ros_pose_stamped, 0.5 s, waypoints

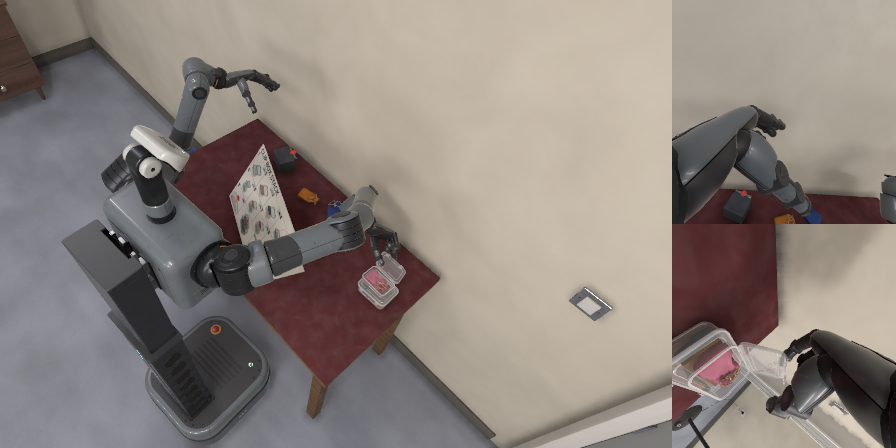R 588 -388 163, -43 -80 -41, 89 -31 -32, 32, tips 17 13 124, 26 79 125, 6 44 75, -13 41 67. L 572 199 507, 25 -75 -62, -97 -19 -16, 96, tips 17 13 122, 29 -106 123, 6 -107 125, -18 -107 121. Base. Camera -212 -679 1476, 48 32 -81, 66 -74 10
right_pose: {position: {x: 0.5884, y: -0.3875, z: 0.1632}, orientation: {x: 0.632, y: 0.553, z: -0.508, w: 0.192}}
right_gripper: {position: 0.0319}
right_thumb: {thumb_x: 0.0170, thumb_y: 0.0131, thumb_z: 0.1239}
right_index: {index_x: 0.0265, index_y: 0.0792, index_z: 0.1252}
right_middle: {middle_x: 0.0056, middle_y: 0.0438, middle_z: 0.0747}
right_ring: {ring_x: -0.0132, ring_y: 0.0408, ring_z: 0.0665}
left_pose: {position: {x: 0.5718, y: 0.1990, z: 0.5071}, orientation: {x: 0.671, y: -0.598, z: 0.379, w: 0.219}}
left_gripper: {position: 0.0960}
left_thumb: {thumb_x: 0.0168, thumb_y: 0.0126, thumb_z: 0.1220}
left_index: {index_x: 0.0291, index_y: -0.1060, index_z: 0.1235}
left_middle: {middle_x: 0.0056, middle_y: -0.1069, middle_z: 0.1246}
left_ring: {ring_x: -0.0180, ring_y: -0.1070, ring_z: 0.1210}
base: {forward: 0.0000, left: 0.0000, turn_left: 0.000}

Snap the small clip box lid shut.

right_pose: {position: {x: 0.5631, y: -0.3837, z: 0.1669}, orientation: {x: 0.675, y: 0.524, z: -0.480, w: 0.199}}
right_gripper: {position: 0.0317}
right_thumb: {thumb_x: 0.0170, thumb_y: 0.0134, thumb_z: 0.1239}
right_index: {index_x: 0.0263, index_y: 0.0783, index_z: 0.1252}
right_middle: {middle_x: 0.0056, middle_y: 0.0439, middle_z: 0.0747}
right_ring: {ring_x: -0.0131, ring_y: 0.0408, ring_z: 0.0666}
left_pose: {position: {x: 0.5719, y: 0.1991, z: 0.5071}, orientation: {x: 0.671, y: -0.598, z: 0.379, w: 0.219}}
left_index: {index_x: 0.0291, index_y: -0.1059, index_z: 0.1235}
